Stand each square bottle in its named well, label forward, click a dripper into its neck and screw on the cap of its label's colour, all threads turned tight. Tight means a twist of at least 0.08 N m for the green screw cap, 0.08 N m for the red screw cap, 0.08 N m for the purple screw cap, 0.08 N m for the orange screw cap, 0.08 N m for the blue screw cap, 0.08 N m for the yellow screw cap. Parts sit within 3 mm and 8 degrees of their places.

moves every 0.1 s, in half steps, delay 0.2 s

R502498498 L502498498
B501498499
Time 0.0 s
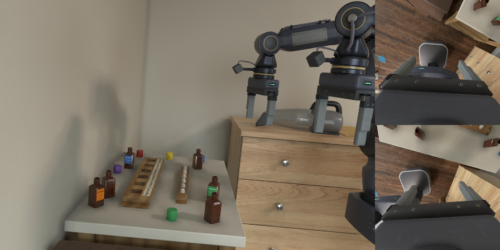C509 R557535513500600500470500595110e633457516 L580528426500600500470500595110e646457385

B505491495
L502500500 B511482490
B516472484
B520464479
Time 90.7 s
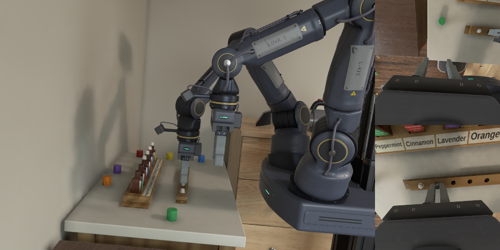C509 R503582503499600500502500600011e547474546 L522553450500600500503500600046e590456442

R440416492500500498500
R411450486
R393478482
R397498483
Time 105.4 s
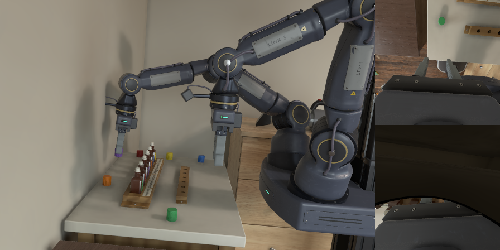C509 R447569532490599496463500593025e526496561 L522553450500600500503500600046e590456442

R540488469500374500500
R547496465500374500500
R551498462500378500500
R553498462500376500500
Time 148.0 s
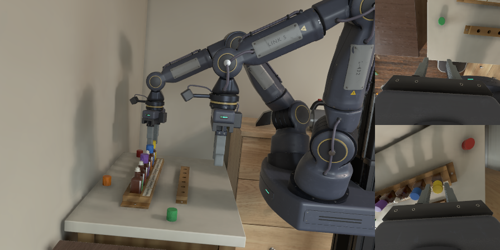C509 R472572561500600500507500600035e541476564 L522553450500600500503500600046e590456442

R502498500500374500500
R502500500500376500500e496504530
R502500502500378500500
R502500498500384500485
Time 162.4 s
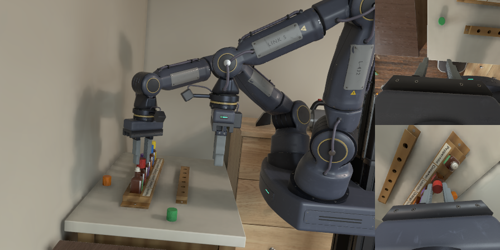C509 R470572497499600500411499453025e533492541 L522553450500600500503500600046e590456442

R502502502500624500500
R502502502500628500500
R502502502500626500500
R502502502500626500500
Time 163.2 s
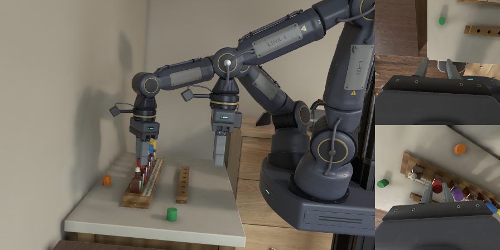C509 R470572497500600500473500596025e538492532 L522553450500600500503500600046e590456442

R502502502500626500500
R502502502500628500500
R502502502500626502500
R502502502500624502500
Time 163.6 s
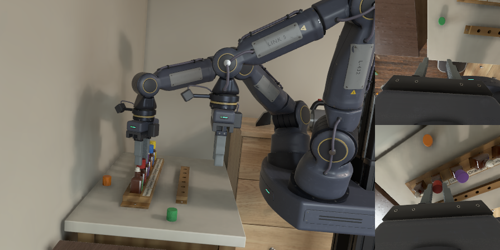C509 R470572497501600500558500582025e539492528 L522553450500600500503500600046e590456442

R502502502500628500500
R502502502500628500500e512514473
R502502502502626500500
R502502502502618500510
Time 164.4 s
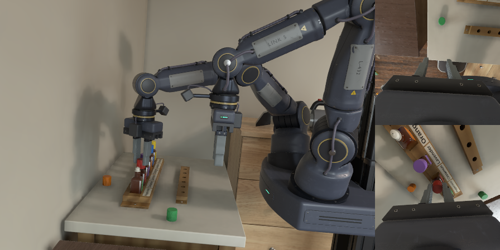C509 R470572497501600499582499443028e543495521 L522553450500600500503500600046e590456442

hold
R502496502500492502500
R502498502500450502500
R502498500500406500500
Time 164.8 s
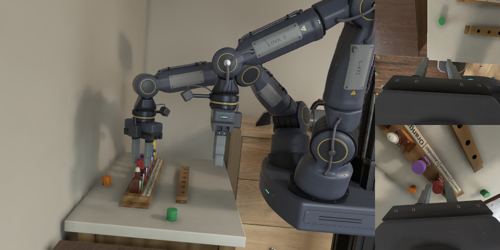C509 R470572497500600500582500443035e543495521 L522553450500600500503500600046e590456442

R502498502500382500500
R502498502500374500500
R504498502500372500500
R502498502500372500500
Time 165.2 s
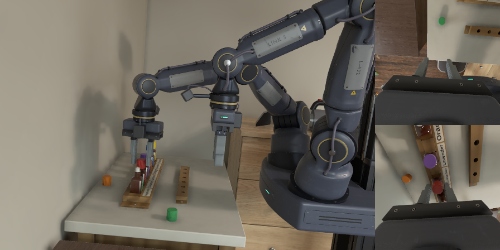C509 R470572497500600500600500504035e541493525 L522553450500600500503500600046e590456442

R502498502500374500500
R502498502500374500500
R502498500500374500500e491500515
R502500502500376500500
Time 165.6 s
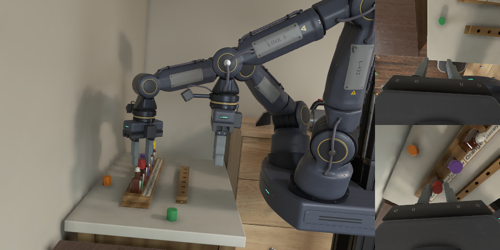C509 R470572497500600500558500581035e539492529 L522553450500600500503500600046e590456442

R502498502500374500500
R502498502500376500500
R502498502500374500500
R502498502500374500500
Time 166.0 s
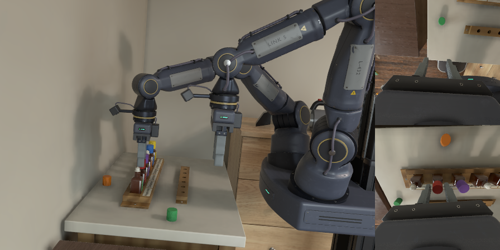C509 R470572497500600500473500596035e537492533 L522553450500600500503500600046e590456442

R502498502500374500500
R504500502500378500500
R502500502500374500500
R502498502500382500485
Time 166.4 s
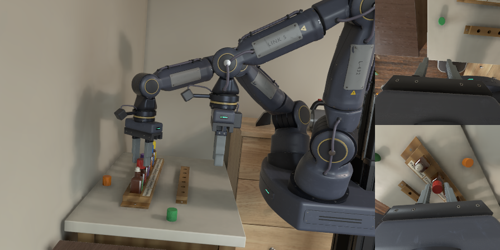C509 R470572497500600500408500540035e534492538 L522553450500600500503500600046e590456442

R502498502500424500500
hold
R502498502500496500500
hold
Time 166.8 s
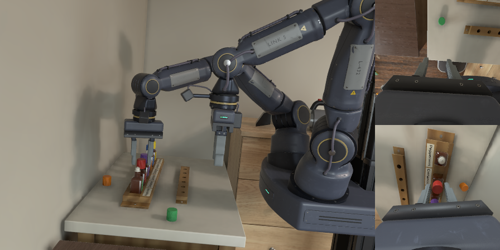C509 R471572497500600500403500474034e533493541 L522553450500600500503500600046e590456442

hold
hold
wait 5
R502498502500548500500
R502498502500598500500e512496479
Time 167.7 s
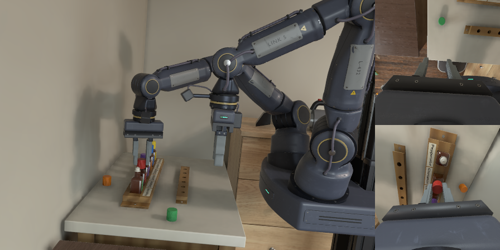C509 R470572497500600500403500474025e533493541 L522553450500600500503500600046e590456442

R502498502500622502500
R502498502500626502500
R502498502500628500500
R502498502500628500500
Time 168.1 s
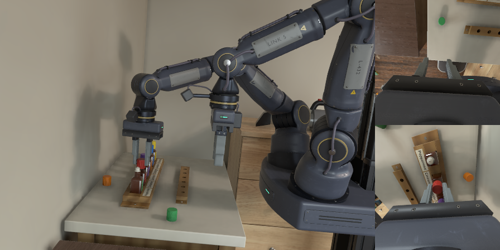C509 R471573497500600500408500538025e535491536 L522553450500600500503500600046e590456442

R502498504502628500500
R502498504502624500500
R502498504500624500500
R502498504502626502500
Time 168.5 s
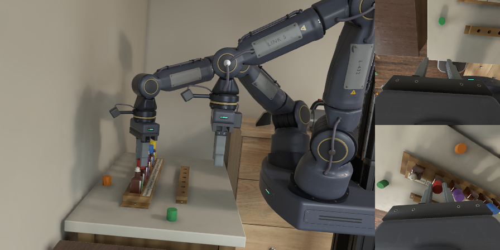C509 R471573497500600500472500596025e537492532 L522553450500600500503500600046e590456442

R502498504502624500500
R502498504502624500500
R502498502502628500500e512512471
R502500502502624500500
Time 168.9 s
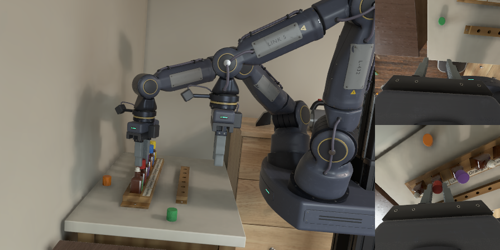C509 R471573497501600499558500582025e539492528 L522553450500600500503500600046e590456442

R502500502502624502500
R502500504502626500500
R502498504500626500500
R502498504500618500500
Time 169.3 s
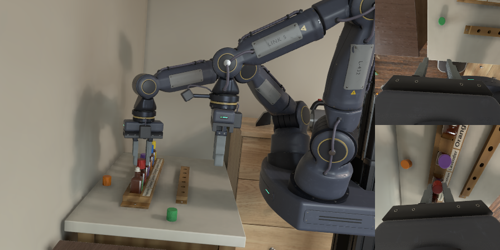C509 R470573497500600500600500506025e542494523 L522553450500600500503500600046e590456442

R504498502502578500500
R502498502502532500500
hold
hold
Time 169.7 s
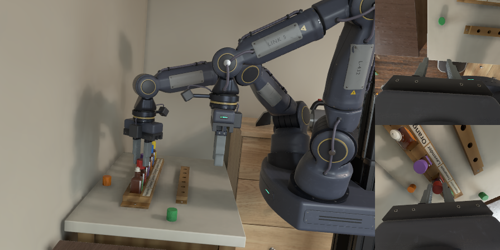C509 R471573498501600500583500444025e543495521 L522553450500600500503500600046e590456442

R502498502500502502511
hold
hold
hold
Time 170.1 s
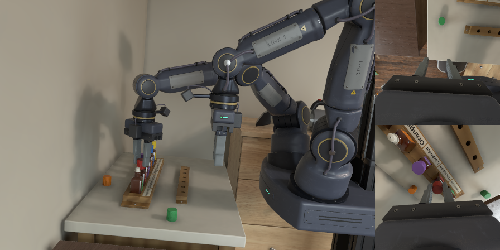C509 R471573498500600501582500443025e543495521 L522553450500600500503500600046e590456442

hold
R502498502498500500500
R502498502498500500504
hold
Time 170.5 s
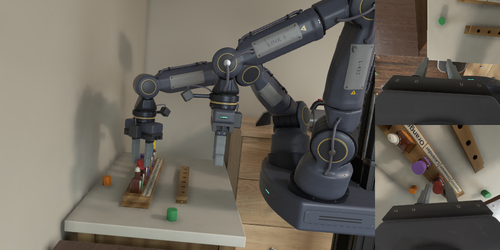C509 R470573498500600500582500443036e543495521 L522553450500600500503500600046e590456442

R502496500
R502484500
R504466502 L502498502500498500494
R506432506500496500500 L494494504500490500500
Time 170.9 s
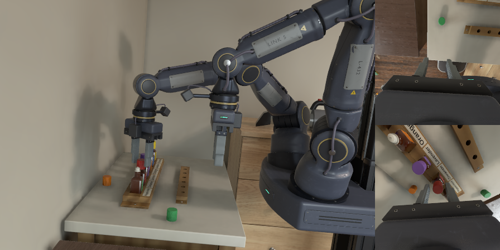C509 R470572498500600500582500442040e543495521 L522553450500600500503500600046e590456442

R509406515500488500500 L482494505500476500500
R520404535500472500500 L455514507500450500500
R536420559500454500500e540434531 L427542509498426502500
R552454586500440500500e553422540 L411574512498414502500
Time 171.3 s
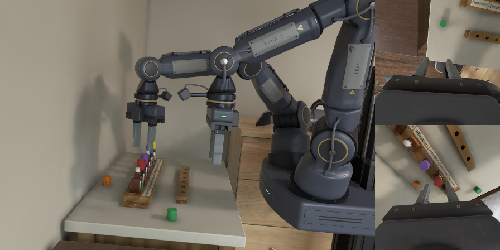C509 R472555501500600500587500451040e546487525 L517553450501600501484500599040e585456444

R565480607500428500500e558414558 L407600511500412502500
R572496617502426500500 L429610509500428502500
R574498618502426500500 L458606505500450502500
R576498622502424498500 L482580503500474502500
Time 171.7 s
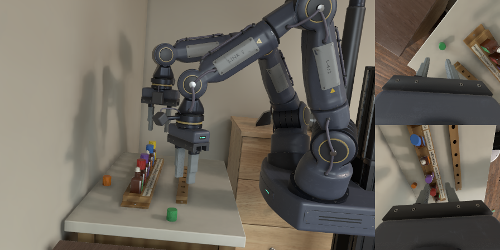C509 R484550520499600500600501495040e558470536 L499572452501600500433501574040e559462455

R576498622500424498500 L496546502
R574500622500426498500 L500518502
R574498622502426500500
R572498621502426500500
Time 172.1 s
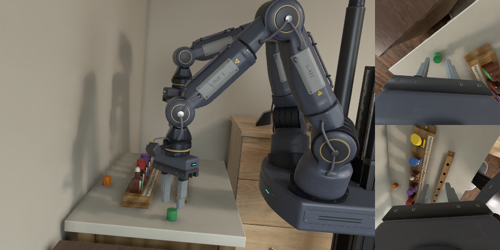C509 R499550545500600499588500547040e569458557 L497584452500600500425501566040e550467457

R572498621500426500500 L502498500
R574500622500424498500
R570500617502426500500
R564500609502428500500
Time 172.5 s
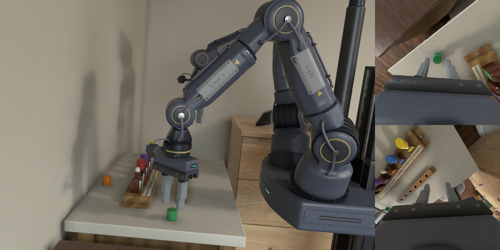C509 R513550570500600499552501585040e582454579 L497584452500600500425500566040e550467457

R556498590502436500500
R538498563502452498500
R523500538502468498500
R511510517502484498500
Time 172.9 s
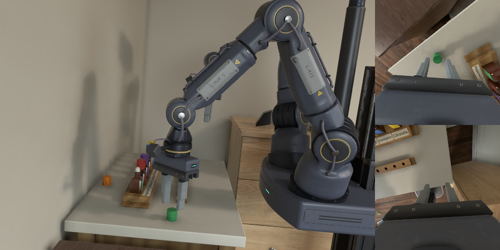C509 R524550588500600499509501600040e594455593 L497584453500600500425500566040e550467457

R506520506
R502516502
hold
hold
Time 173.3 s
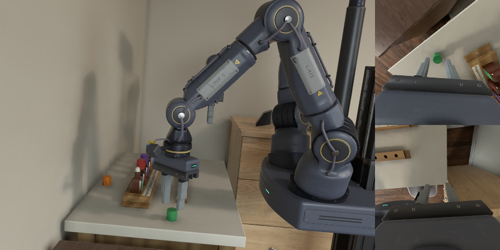C509 R525553591501600500502500600040e593455593 L497584452500600500425500566040e550467457

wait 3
R502500496
L502498498
hold
hold
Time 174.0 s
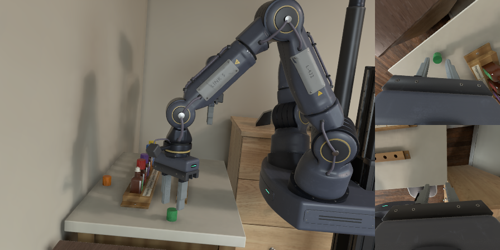C509 R525553590500600500503500600040e593455593 L497584452500600500425500566040e550467457

L502500500
L502502500
L502512500
L502522500
L502528500
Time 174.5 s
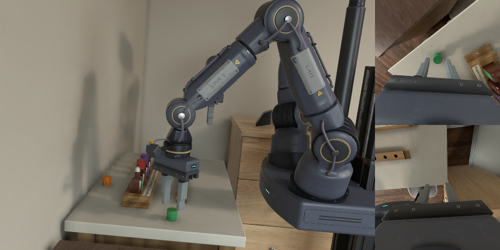C509 R525553590500600500502500600040e593455593 L497585452500600500425500566040e549468457

L502524500
L502514500
hold
hold
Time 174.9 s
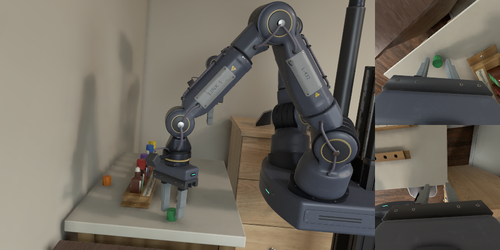C509 R525553590500600500502500600040e593455593 L497590452500600500425500566040e546470457

L502498498500500500475
hold
L502500500
hold
hold
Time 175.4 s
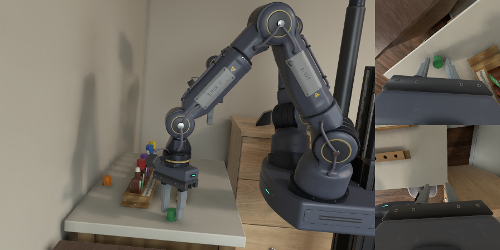C509 R525553590500600500502500600040e593455593 L497590452500600500425500566039e546470457

hold
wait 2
L502484498
L500464500500494500500
R502498500 L496432506500474500500
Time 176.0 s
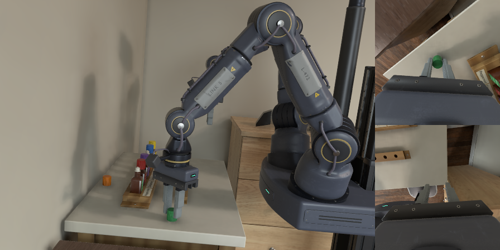C509 R525553590500600500502500600040e593455593 L497590452500600500425500566024e546470457

L487406517500450500500
L465394538500420500500
L446400560500396500500
L428432581500386500500
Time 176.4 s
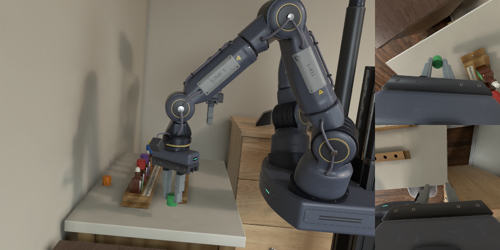C509 R525553590500600500502500600040e593455593 L495575455500600500411500546024e554464461

L417466592500384500500
L420490589500382500500
L430498575500386502500
L452500555500398502500
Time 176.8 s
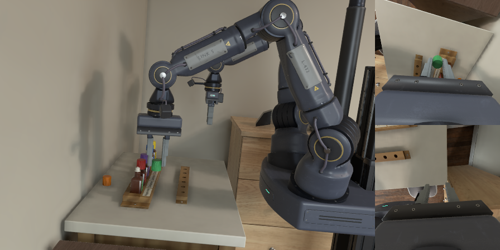C509 R525553590500600500503500600040e593455592 L480563471501600500405501468024e547469479

L472502532502422502500
L489510511502456502500
L498518504500482500500
L502516500
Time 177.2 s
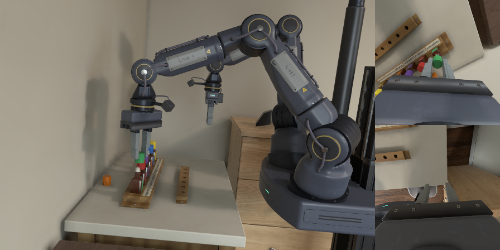C509 R525553590500600500502500600040e593455593 L470563481500600500444500417024e543475488

L502508498500500500500
hold
hold
hold
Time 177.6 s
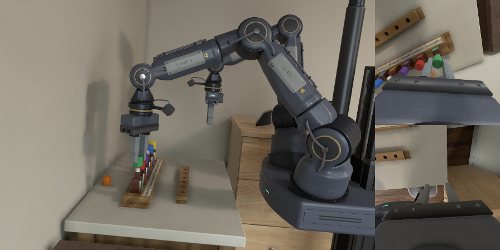C509 R525553590500600500502500600040e593455593 L470566481500600500447500415024e542476489

hold
L502506498
L502514498
L502522498
L502522500
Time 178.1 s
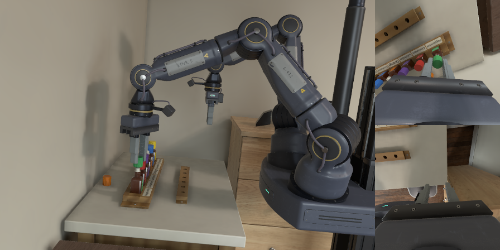C509 R525553590500600500503500600040e593455593 L470567481500600500447500415024e541476489

L502520500
L502516500
L502514498
L502512498
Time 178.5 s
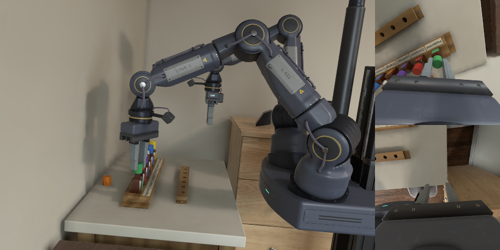C509 R525553590500600500502500600040e593455593 L470571481500600500447500415024e540478489

hold
hold
L500500498500550500500
L502500498500598500500
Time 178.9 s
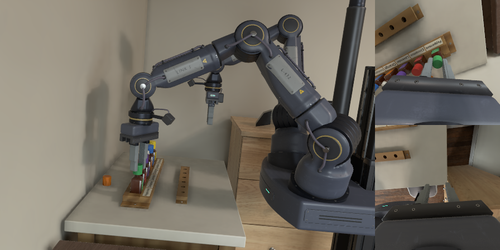C509 R525553590500600500502500600040e593455592 L470571481500600500447500415024e540478489

L502500498502622500500
L504500498502626500500
L502500498500628500500
L502500498500626500500
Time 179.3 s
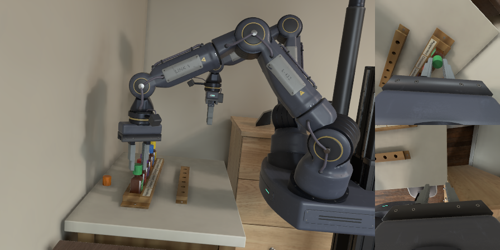C509 R525553590500600500503500600040e593455593 L470571481500600500403500476024e540476482

L502500498500628498500
L502500498500624500500
L502500498500624500500
L502500498500622500500
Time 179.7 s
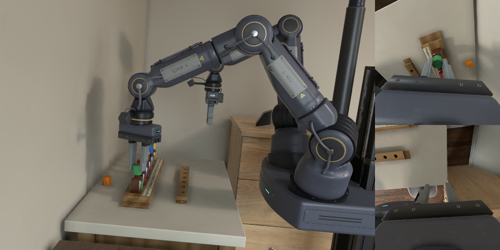C509 R525553590500600500502500600040e593455593 L470572481500600500421500562024e539475473

L502500498500624500500
L502500498500628500500
L502500498498626500500
L502500498498626500500
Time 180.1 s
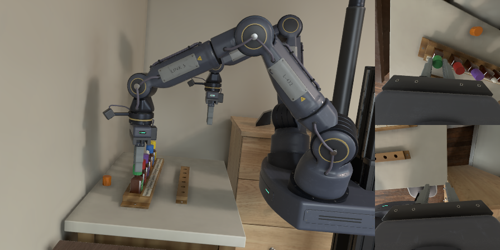C509 R525553590500600500503500600040e593455593 L470572481500600501497499600024e538476465

L502500498500624500500
L502500498500624500500
L502500498500626502500
L502500498500626502500
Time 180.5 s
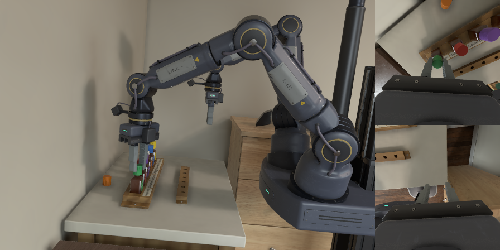C509 R525553590500600500502500600040e593455593 L470572481500600500576499565024e537478459

L502500500500628500500
L502500500498626500500
L502500500500624502500
L502500498500624502500
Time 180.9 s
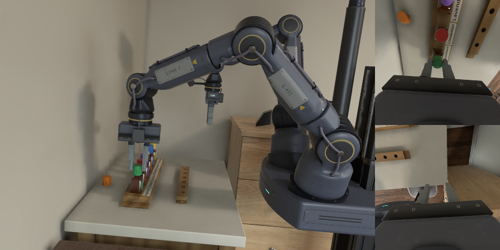C509 R525553590500600500502500600040e593455593 L470572481500600500598500481024e535481453

L502500500500626500500
L502500500500624500500
L502500500500624500500
L502500500502618500510
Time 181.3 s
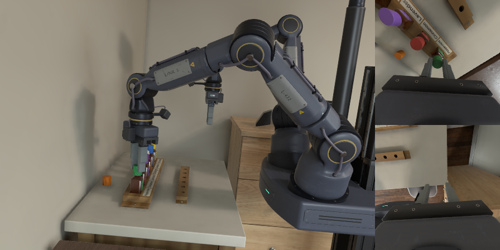C509 R525553590500600500502500600040e593455593 L470572481500600500548500412024e534484447

L502500500502578500500
hold
L502500500500506500500
L502498500500492500500
